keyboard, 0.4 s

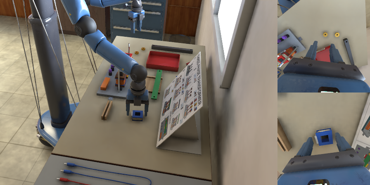R 25 857 966, 0 100 0, 100 0 -2, 75. L 10 715 1589, 0 100 0, 74 0 67, 42. Base. Camera 1672, 2 61 79, 100 -4 0

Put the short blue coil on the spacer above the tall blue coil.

R> d1 f12 x38
